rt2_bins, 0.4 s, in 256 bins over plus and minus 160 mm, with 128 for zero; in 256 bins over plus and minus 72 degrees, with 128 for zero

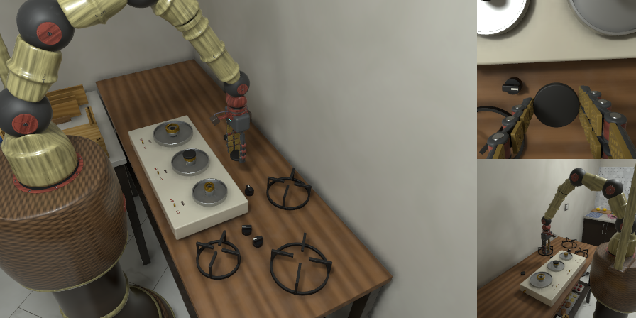R 609 124 130, 0 0 -100, -19 98 0, 56. Base. Camera 339 -890 1008, 20 73 -66, 96 -27 -1

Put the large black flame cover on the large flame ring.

0 81 187 135 128 128 128 170 128 128 128
